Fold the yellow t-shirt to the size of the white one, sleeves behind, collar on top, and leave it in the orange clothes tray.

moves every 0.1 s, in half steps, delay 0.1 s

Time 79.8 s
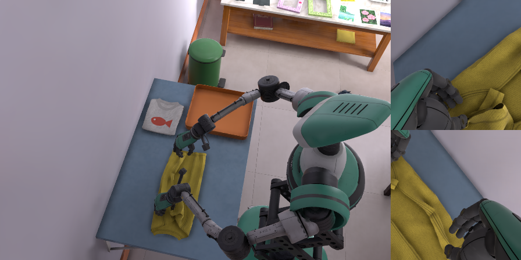C554 R502896504508600502401509486018t515530624i521563625m504563625r487564622l473565609e592835554 L484913447522597496596477481018t515470625i521437625m504436625r488436622l472434609e544833377

L488500503501500507500
L486500503501500507500
L485500505501500507500
L485500505501500507500
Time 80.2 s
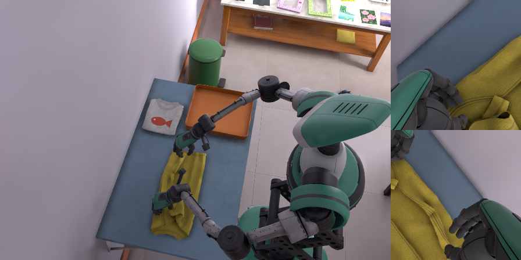C554 R502896504508600502401509486018t515530624i521563625m504563625r487564622l473565609e592835554 L482913448518598497596482481018t515470625i521437625m504436625r488436622l472434609e544833378

L488500503
L493500501501500503500
hold
hold
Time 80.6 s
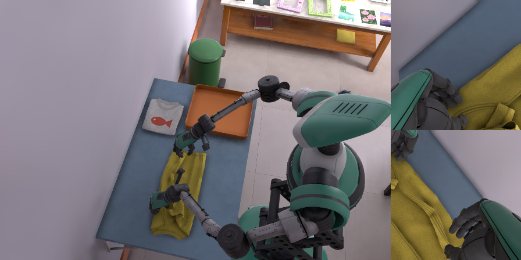C554 R502896504508600502401509486018t515530624i521563625m504563625r487564622l473565609e592835554 L479913449514599497597486480018t515470625i521437625m504436625r488436622l472434609e544834379

hold
R500498500 L500498500
hold
Re496502505 L500496500e496502494
R500498500e497506507 Le493508491
Re496514509 Le492514488
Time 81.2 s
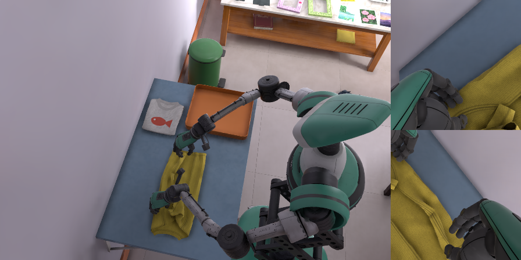C554 R501895504508600501401508486018t515530624i521563625m504563625r487564622l473565609e592835554 L479912449514599498597486480018t515470625i521437625m504436625r488436622l472434609e544833379

R500496500e497516507 Le493514486
Re496520509 Le493516486
R500496500500498500500e496522509 L500496500e491518485
Re493526510 L500496500e489522485
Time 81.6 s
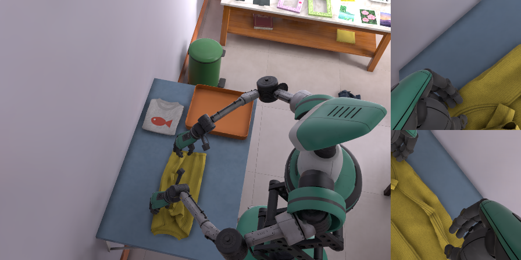C554 R501895504508600501401508486018t515530624i521563625m504563625r487564622l473565609e591839556 L479913449514599498597486480018t515470625i521437625m504436625r488436622l472434609e543837376

R500496500e493528512 Le487526484
Re493532512 Le488528482
Re491532511 Le487530484
Re489532511 Le487530484
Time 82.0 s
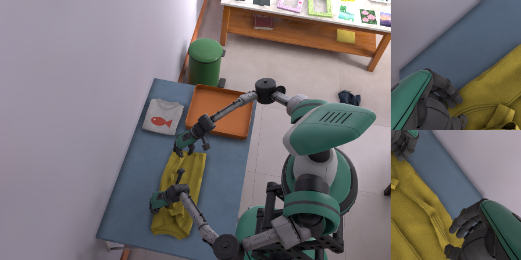C554 R501895504508600502401508485018t515530624i521563625m504563625r487564622l473565609e590845558 L479913449514599498597486481018t515470625i521437625m504436625r488436622l472434609e540842373

R502498501e489534511 L500496500e487530486
R502498501e489534511 L500496500500500500500e487530486
Re487534510 Le486532487
Re485534509 Le486534487
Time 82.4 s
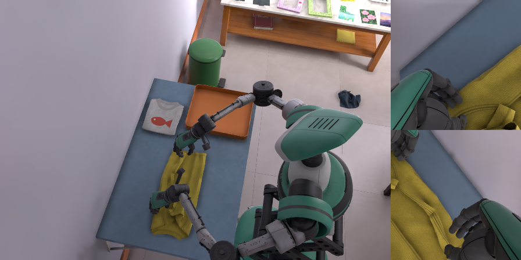C554 R501895504508600502401508485018t515530624i521563625m504563625r487564622l473565609e588852561 L479912448513599498597486481018t515470625i521437625m504436625r488436622l472434609e537849370

Re485536509 Le485534489
Re483536508 Le484534491
R503500499e483536508 Le484534491
Re482536507 L499500502e483534493
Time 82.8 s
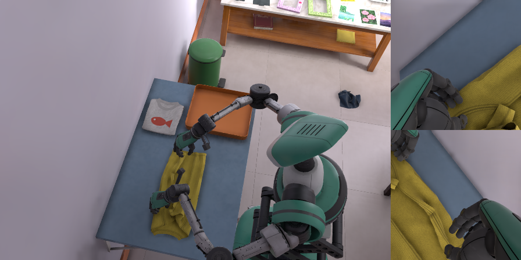C554 R501895504508600501401508485018t515530624i521563625m504563625r487564622l473565609e585860563 L479912448513599498597487481018t515470625i521437625m504436625r488436622l472434609e535856367

Re480536507 Le483534493
R500500500e482530506 L500500500e487530495
R500500500e486524503 Le489526495
R500500500e488520502 L502498501e491520496
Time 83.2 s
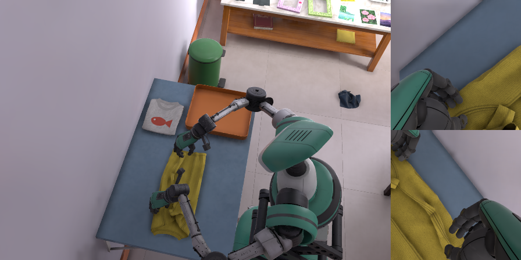C554 R502895504508600501401508485018t515530624i521563625m504563625r487564622l473565609e581867564 L479913449513599498597486481018t515470625i521437625m504436625r488436622l472434609e531863366

Re488518502 Le492518499
L500502500
R500502500e494508500 Le496508498
hold
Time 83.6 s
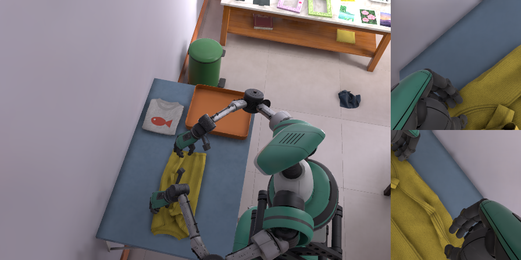C554 R501895504508600501401508485018t515530624i521563625m504563625r487564622l473565609e579870565 L479912449513599498597487480018t515470625i521437625m504436625r488436622l472434609e530866365

hold
hold
hold
R496502494500494500500t500499500i500502500m500502500r500501500l500502500 L503490499499506502500t500501500i500499501r500499500l501499500
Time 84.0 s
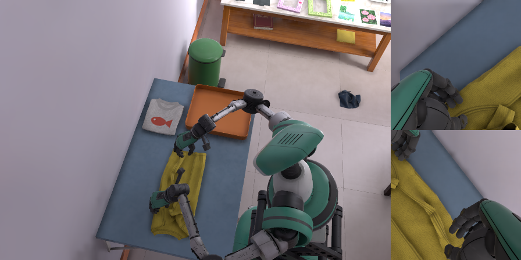C554 R501895504508600501401508485018t515530624i521563625m504563625r487564622l473565609e579871565 L479912449513599498597487480018t515470625i521437625m504436625r488436622l472434609e529867365

R490500487500488500500t500493500i500507500m500507500r500507500l500508500 L502478496501512503500t500506500i500493501m500494500r500493500l501493500
R489500480500484500500t500491500i500509500m500509500r500509500l500509500 L503472493501516503500t500509500i500491500m500491500r500491500l500491500
R489500476499482502500m500506500 L505476489501518503500m500493500
R487500475499482502500 L508480486500520504500
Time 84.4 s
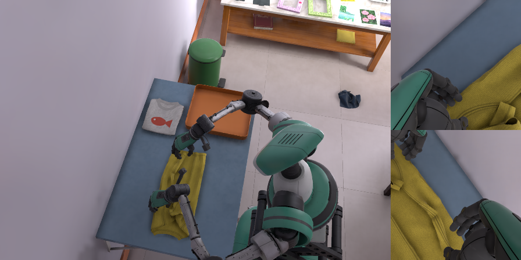C554 R500895502508600502403509478030t515524624i521569625m504570625r487570622l472572609e577871564 L479909448512599497596488474029t515475625i521431626m504431625r488430622l473428609e530866363

R486500472499480502500 L510484482501522503500
R483502469499480502500 L515488476501526503500
R481502462499480502500 L521490472501530503500
R479502457499478502500 L527492466501534503500
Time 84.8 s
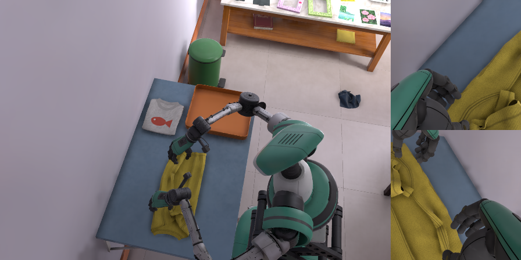C554 R497895496507600502407507465036t515521624i521573625m504572626r487573622l472575609e573872561 L481905444508600496590491458036t515479625i521428625m504428626r488427622l472425609e533864357

R477500451499478502500 L532492461503536503500
R475502446499476502500 L535494458503538503500
R475502442498474504500 L538494457504538502500
R474504437498474504500 L537496459502538501500
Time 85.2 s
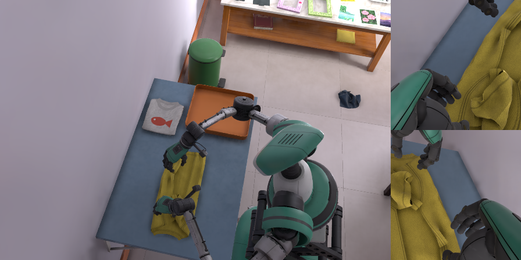C554 R492896486506600503414506450036t515521624i521573625m504572626r487573622l472575609e566873554 L487903436504600496577494436036t515479625i521428625m504428626r488427622l472425609e541864347

R475504435498476504500 L533494462502536501500
R473506434498476504500 L531496468502534501500
R473506434498478504500e467494454 L527498472502532501500
R474506437497480501500 L523500477502530501500
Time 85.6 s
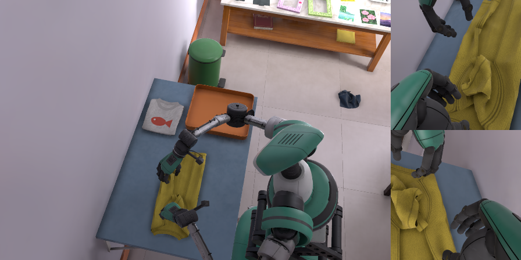C554 R486897472503600503424504435036t515521624i521573625m504572626r487573622l472575609e559874544 L494902428502600496558496418036t515479625i521428625m504428626r488427622l472425609e550862338

R478506439497480501500 L521504481502528501500
R481506442499482502500 L520506483502528501500
R484506445498484504500 L520506483503526499500
R485508448499486502500 L520506484503526499500
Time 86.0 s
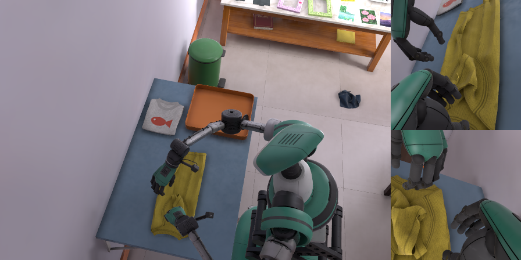C554 R481898459502600502435503424036t515521624i521573625m504572626r487573622l472575609e552872534 L498903424500600497539498408036t515479625i521428625m504428626r488427622l472425609e556861335

R484510450499488502500 L517508485502524501500
R484510450499488502500 L516510487502524501500
R486510451497488501500 L515510489503522499500
R488512451497488501500 L513510490503518499500
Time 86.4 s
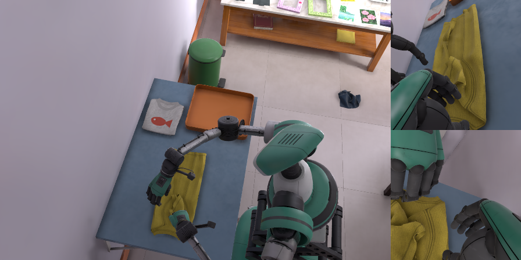C554 R478900449501600502442502418036t515521624i521573625m504572626r487573622l472575609e549872524 L502905421499600499522499402036t515479625i521428625m504428626r488427622l472425609e559861333

R488514451499490502500 L510508491502514501500
R490514452499492502500 L507506494500512500500
R490514452499492502500 L503504497500510500500
R491516455500492500500e492484457 L503504499502506501500
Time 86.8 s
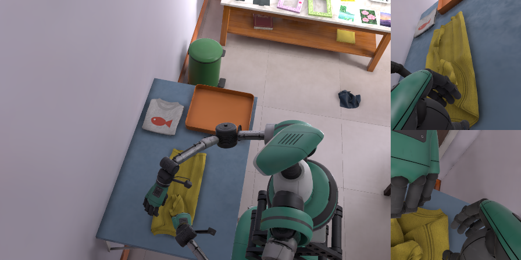C554 R475903438500600501449501414036t515521624i521573625m504572626r487573622l472575609e547872514 L504906419500600501510501401036t515479625i521428625m504428626r488427622l472425609e560861332

R491518455500492500500e493476460 L503504499502504501500
R493518456499494502500e495476461 L501502498500504500500
R494518458499496502500e499482462 L501502498
R498510475e499490478
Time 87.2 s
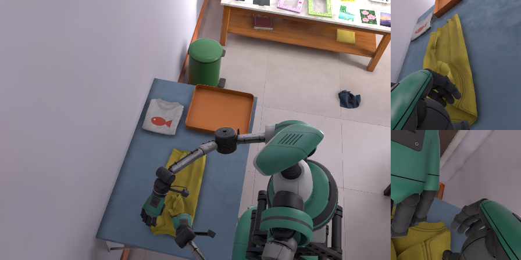C554 R473907430501600501454501411036t515521624i521573625m504572626r487573622l472575609e545868505 L505907419499600501507501400036t515479625i521428625m504428626r488427622l472425609e560861332

R499504491
hold
hold
L500498500
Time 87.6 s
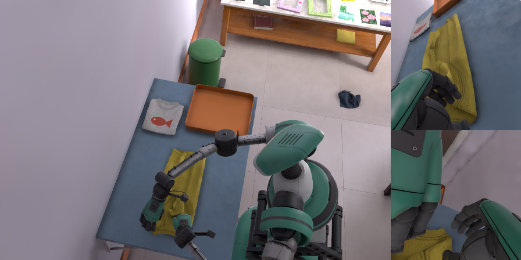C554 R473909425500600501455501411036t515521624i521573625m504572626r487573622l472575609e545866502 L505908419499600501506501400036t515479625i521428625m504428626r488427622l472425609e560861332

hold
hold
L500498500
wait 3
R500504500 L500504500503500499500
R499508502501498498500e499496497 L499508502
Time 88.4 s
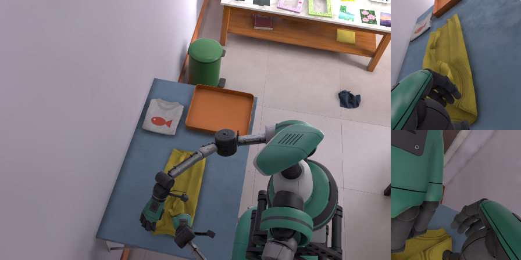C554 R473909425500600501455501411036t515521624i521573625m504572626r487573622l472575609e545866502 L504907419499600501506501400036t515479625i521428625m504428626r488427622l472425609e560861332

R500514500e499492497 L499512502
R500514500503500499500e499492497 L498516504502500501500
R502516501503500499500e500496496 L498516504
R502518501503500497500e500498494 L500518504503500499500
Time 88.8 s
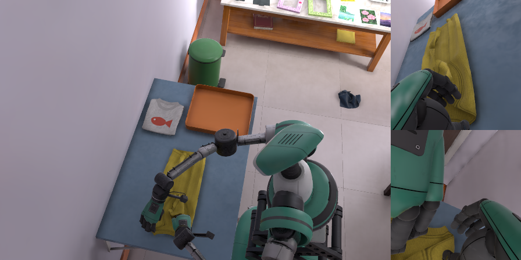C554 R472911426501600502455502411036t515521624i521573625m504572626r487573622l472575609e545865501 L504910419500600503506503400036t515479625i521428625m504428626r488427622l472425609e560862332

R500518500e501498492 L498516504504500500500
R499516502503500499500e500498494 L498516504
R500512500e498494495 L498512504502500501500
R502510501501500498500e500496496 L501512503
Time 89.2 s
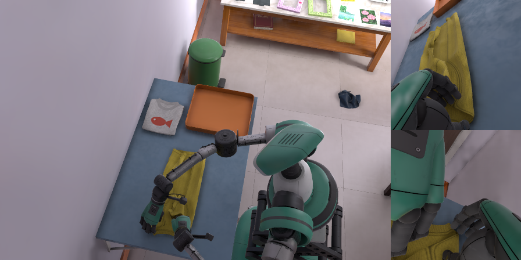C554 R473915426502600504455504411036t515521624i521573625m504572626r487573622l472575609e545865500 L504914420500600505506505400036t515479625i521428625m504428626r488427622l472425609e560863332

R499506502e499498497
L500500500
hold
hold
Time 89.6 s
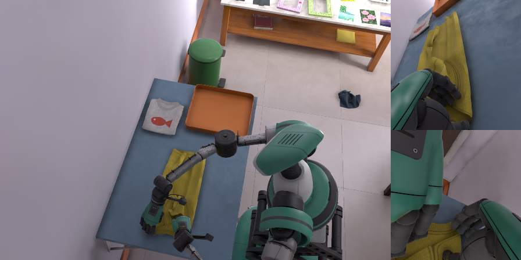C554 R472916426503600504455505411036t515521624i521573625m504572625r487573622l472575609e545864499 L504915421500600505506505400036t515479625i521428625m504428626r488427622l472425609e559863333

L500500500
hold
R502504501 L500504500
R502506501 L500506500
R500508500 L502508501
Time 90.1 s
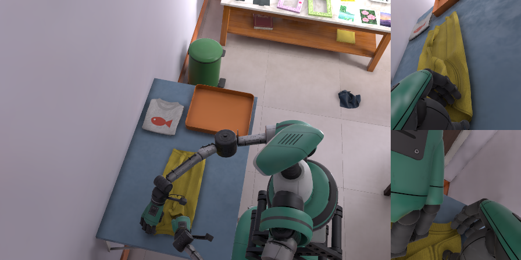C554 R473917426503600504455505411036t515521624i521573625m504572625r487573622l472575609e545864500 L504915420500600505506505400036t515479625i521428625m504428626r488427622l472425609e559863333

R500508500 L502508501
R501508498 L500508500
R502506501m500501500 L500508500
R502508501 L500508500
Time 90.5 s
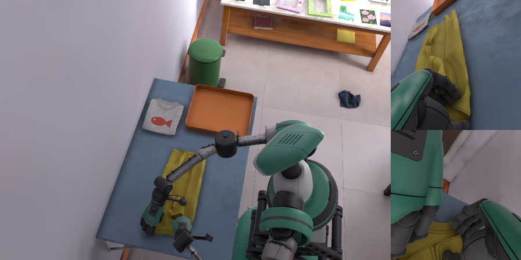C554 R473918426503600504455505411036t515521624i521572625m504571625r487573622l472575609e545865499 L504917421500600505506505400036t515479625i521428625m504428625r488427622l472425609e559864333

L500508500
Lt500500499
L500508500501500498500
R500508500m500502501
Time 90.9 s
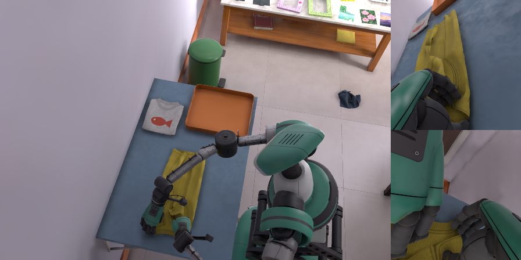C554 R473918426502600504455504411036t515521624i521572625m504572625r487573622l472575609e545865500 L504917421500600505506505400036t515479624i521428625m504428625r488427622l472425609e559864333

Lt500499500m500499500
Lm500498500
Ri499500501 L500508500
Li499499501m499498501
Lt500498500
Rt501501500m500503501
Lt501498500i500498500
Ri500501500 Lm500499501
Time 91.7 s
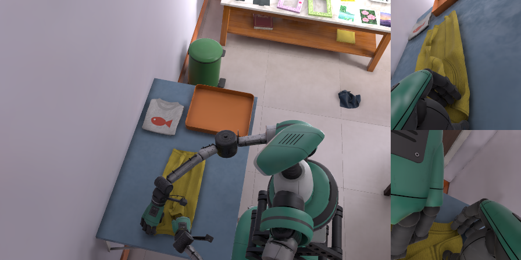C554 R473918426502600503455504411036t515521624i520572626m504572625r487573622l472575609e545865499 L504917421500600506506506400036t515479624i521428625m503428625r488427622l472425609e559864333

Ri501501500m500503502
Rt500505500i501494500m500497501r500495500l500495500 Lt500496500i500505500m501504500r500505500l500504500
Rm500496500 Lm501505500l500505500
Rt500505500i500493500m500495500r500495500l500495500 Lt500496500i500505500m500505500r500505500l500505500
Rt500505500m500495500r500495500l500495500 Lt500496500i500506500m500505500r500505500l500505500
R501508503500500500500t500505500m500496501 Lt500496500m500505500l500504500
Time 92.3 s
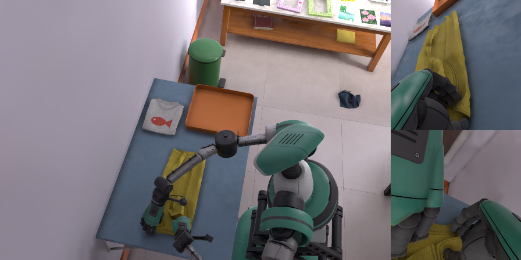C554 R473918426502600503455504411028t515524625i521566626m504568625r487568622l472570609e545865500 L504917421500600506506506400029t515475624i521431626m504432625r488432622l472430609e559864333

Rt500502499i500497499m500501500r500496500l500496500 Lt500496500
Rt501510497i500493498m500498499r500493500l500494500 Lt500499500i500503499m500501500r500503500l500503500
R498510499t501517495i499489497m500496498l500494500 Lt501491498i500507498m500503499r500506500l500506500
R498508499t502520494i499489497m500495499 Lt501484495i500511497m500505498
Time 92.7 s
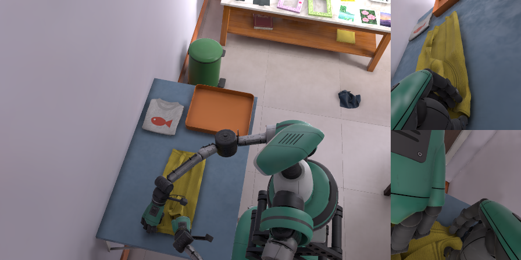C554 R473918426502600503455504411021t515528624i521562625m504565625r487562622l472564609e545866500 L504917421500600507506507400021t515472624i521435626m504436625r488437622l472434609e559864333

Lt501483494i500511497
Rt501507498i500496499r500499500 Lt501490497r500502500l501502500
Rt500503500i500497500r500498500l500499500 Lt501497499i500504499
Rt500500501i500498500m500500501r500498500l500498500 Lt500500501i500503500m500501501l500502500
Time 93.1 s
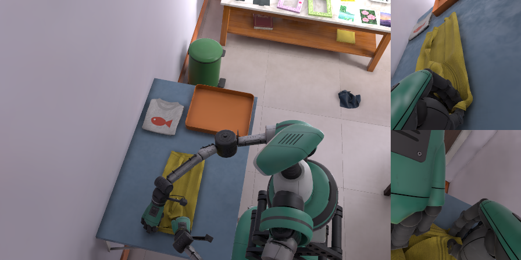C554 R473919426502600503455504411004t516539621i520556624m504561623r487558622l472560609e545866500 L503917421500600506506506400004t516459621i521442624m504440623r488442622l472440609e559864333

Rt500499501i500499500r500498500l500498500 Lt500502501i500502500r500502500
Rt500499501r500498500l500498500 Lt500502501l500502500
Rt500498501r500498500 Lt500502501i500501500r500502500l500502500
Rl501499500 Lt500502501
Rt499497501i500500501m500500501l501499500 Lt500503501
Rt499496501 Li500500501m500500501r500501500
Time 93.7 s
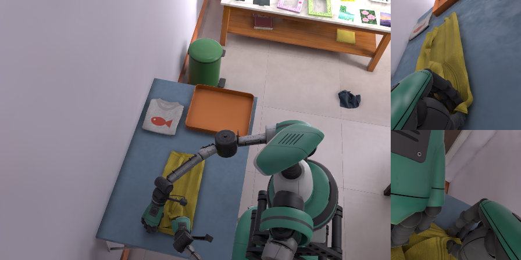C554 R473918426502600503455504411006t516538623i521556624m504560624r487554622l472557609e545866500 L503917421500600506506506400008t515464623i521442624m504440624r488445622l472443609e559864333

Rr500499500l500499500 Lt500502501
Rl500499500 Ll500501500
Rr500499500 Lm500501500r500501500
Lr500502500l500502500
hold
Rt500502500i500498499m500499500 Lt501495499i500503499m500502500
Rt501509498i500495498m500497500 Lt501489496i500506498m500504499
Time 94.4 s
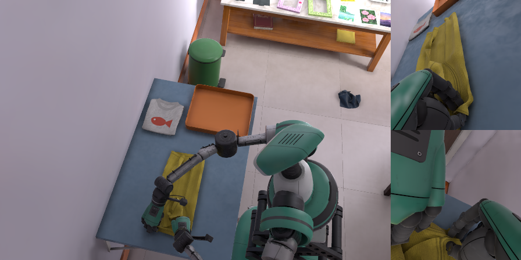C554 R473918426502600503455504411007t515536623i521555625m504560625r487553622l473555609e545866500 L503917421500600506506506400010t515466624i521443625m504441625r488447622l472445609e559864333

Rt501515495i500491497m500495499 Lt502482494i499510497m500505499
Rt501516494r500499500l500499500 Lt502484494i499509497m500505498
Rt501515494i499490496m500496498l500498500
Rt501515494m500497499r500498500 Li500510497m501505499r500501500l500501500
hold
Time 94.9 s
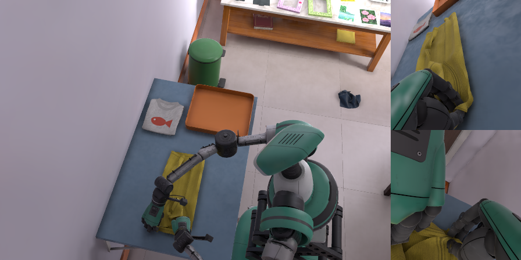C554 R473918426502600503455504411001t515539623i521554625m504556624r487552622l473554609e545866500 L504917421500600506506506400001t515460623i521444625m504444624r488447622l472446609e559864333

Lt502485494i500511496r500502500
Rm500497499 Li499511496m500505498l501501500
Rt502516494l500499500
Lt502484494l500501500
Ri500489496
Ll500501500
Rr500499500 Lr500501499
hold
R500504504m500497499 L502504501
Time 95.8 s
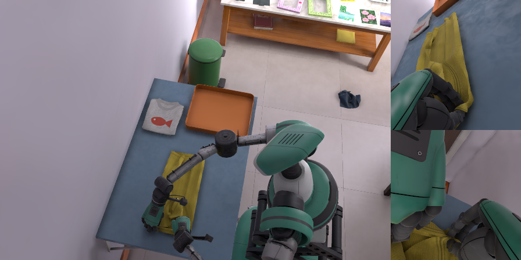C554 R473918426502600503455504411001t516539623i522554625m504556624r487551622l472552609e545866500 L503917421500600506506506400001t515461623i521445625m504445625r487450622l472448609e559864333

R501496509 L502498505496500500500
R503486514500500500500 L503488512
R505476519497500501500 L506476518496500500500
R505468524m501496499e498482536 L506468522496500500500t502484494i499512496
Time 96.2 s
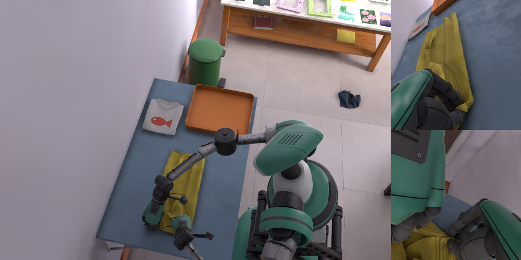C554 R473917427502600503455504411000t516540623i522554625m504555624r487550622l472552609e545865503 L504916422500600505506505400000t515460623i521445626m504445625r487450621l472448609e558864333

R504464526497500501500e500478537 L506464526
R506464526497500501500t501516494l500499500 L506462526497500501500m500505498
R505462528496500500500i498488496r500499500 L505460528496500500500t502483493i499512495r500501500l500501500
R506458531 L506458531496500500500
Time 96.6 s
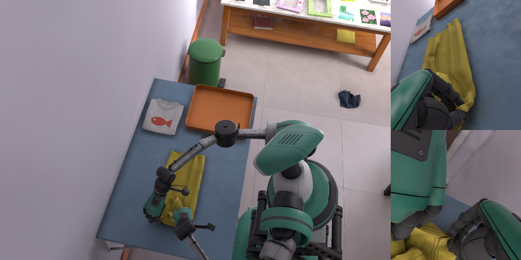C554 R474909433501600501455501411000t516540623i522554625m504555625r487550622l472552609e545862511 L505908428499600502506502400000t515461623i521445626m504446625r487450621l472448609e555864335

R506456533496500500500 L506456533496500500500
R508454534t502517493i500487495m500496498r500499500l500499500 L508454534496500500500
R509454536496500500500 L509454536496500500500
R508454538496500500500 L508454538496500500500
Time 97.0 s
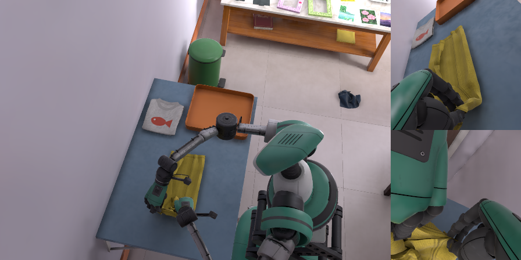C554 R475900440500600498455498411000t516539623i521554626m504555625r487549622l472551609e546859519 L506899434499600498506498400000t515460623i520445626m504446625r487451621l472449609e549864339

R507456540496500500500 L507454540496500500500
R508456538496498500500e510484537 L508456538496500500500e467484532
R508458538496498500500e511484535 L508460538496500500500
R508462538496500500500e512488533 L508462538496500500500
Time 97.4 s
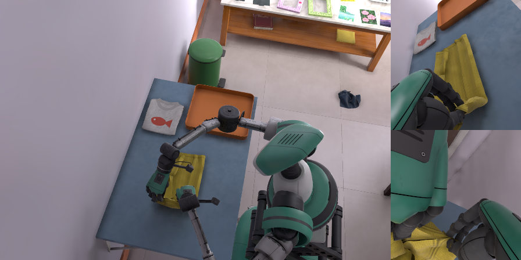C554 R477890448499600494456495411000t516539623i522554626m504555625r487549622l472551609e548857527 L508889442498600495506495400000t515461623i520445626m504446625r487451621l472449609e542862346

R508466538496500500500 L508466538496500500500
R508468538496500500500 L508468538495500502500
R507472540496500500500 L508472538
R507474540496500500500 L508474538496500500500
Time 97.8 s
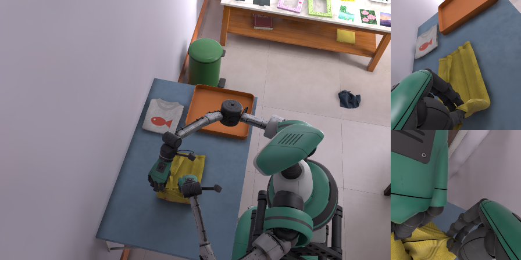C554 R478883456499600491455491411000t516539623i522554626m504555625r487549622l472551609e550855534 L509882450498600491506491401000t515461623i520445626m504446625r487451621l472449609e535859353

R508476538496500500500 L508476538496500500500
R508480538496500500500 L508480538496500500500
R508484538496500500500 L508484538495500502500
R508490538496500500500 L507488535
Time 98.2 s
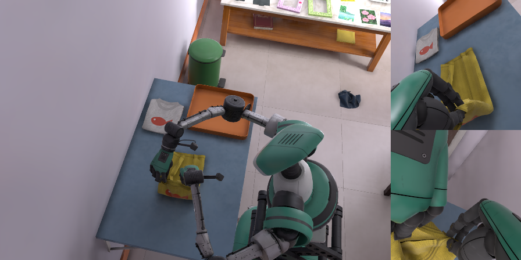C554 R480879464498599488455488411000t516540623i522554626m504555625r487549622l472551609e553855540 L511878458497599488506488401000t515461623i520445626m504446625r487451621l472449609e530856362

R507492535 L507492535496500500500
R504496526497500501500 L506494526
R502498512
R501498503
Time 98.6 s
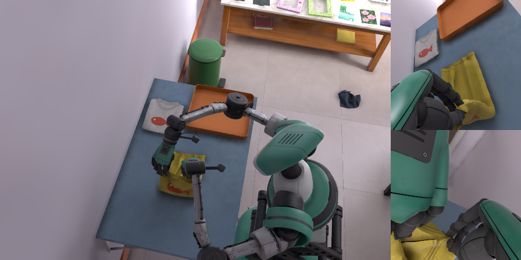C554 R481878470497599485455485412000t516540623i522554626m504555625r487549622l472551609e556856545 L512876464497599485506485401000t515461623i520445626m504446625r487451621l472449609e526854369

Re500492500 L501500498
L500500500
hold
hold
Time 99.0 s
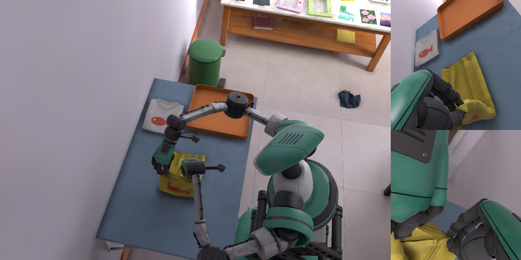C554 R481877470497599485456485412000t516540623i522554626m504555625r487549622l472551609e557856546 L512876464497599485506485401000t515461623i520445626m504446625r487451621l472449609e526854370

hold
hold
hold
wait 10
R503496512498500499500 L503494514497500501500
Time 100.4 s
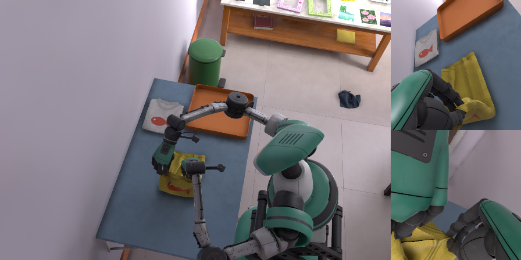C554 R481877470497599485456486412000t516540623i522554626m504555625r487549622l472551609e557856546 L512876464497599485506485401000t515461623i520445626m504446625r487451621l472449609e526854370

R506494526496500500500 L505492530497500503500
R507498535495500502500 L508496538497500503500
R507502535495500502500 L508502538496500500500
R508508534496500500500 L508508534496500500500e490488533
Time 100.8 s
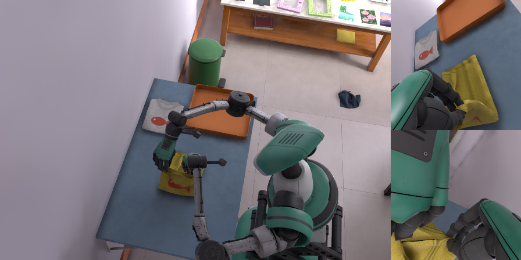C554 R482877476497598482456483412000t516540623i522554626m504555625r487549622l472551609e559857549 L513875470496598483506483402000t515461623i520445626m504446625r487451621l472449609e525852375

R508510534496500500500 L506512533496500500500
R508514534496500500500 L506512533497500501500
R507516535496500500500 L507514535497500501500
R507520535496500500500e520510519 L509520536495500502500
